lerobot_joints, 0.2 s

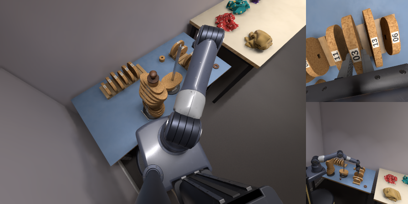R joints 39 79 35 -5 57 32, 584 -437 142, 8 -15 -99, -93 -37 -2, 21. Torso joints 573. Base. Camera 0 132 876, 40 -14 -91, -33 -94 0
{"j1.pos": 38.6, "j2.pos": 78.9, "j3.pos": 35.2, "j4.pos": -4.6, "j5.pos": 56.9, "j6.pos": 32.1, "grip.pos": 19, "t1.pos": 572.8, "forward.pos": 0.0, "left.pos": 0.0, "turn_left.pos": 0.0}

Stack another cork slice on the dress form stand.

{"j1.pos": 41.0, "j2.pos": 70.1, "j3.pos": 46.0, "j4.pos": 3.9, "j5.pos": 51.8, "j6.pos": 26.0, "grip.pos": 0, "t1.pos": 572.8, "forward.pos": 0.0, "left.pos": 0.1, "turn_left.pos": 0.0}
